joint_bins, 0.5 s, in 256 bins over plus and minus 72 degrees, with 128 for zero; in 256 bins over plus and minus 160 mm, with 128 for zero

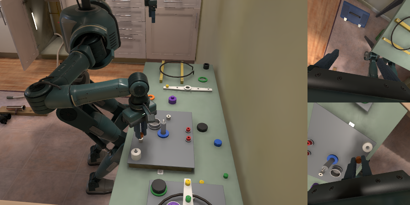R joints 101 122 -95 121 -93 96 -122, 202 -526 130, 1 1 -100, -86 -51 -1, 16. L joints -18 113 25 106 113 -89 25, 387 402 250, 0 0 -100, 0 -100 0, 110. Torso joints 280. Base. Camera 145 -1172 741, 13 80 -59, 99 -16 0

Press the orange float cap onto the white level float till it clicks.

126 134 126 123 126 123 116 0 128 128 128 128 128 128 128 255 128 128 128 128
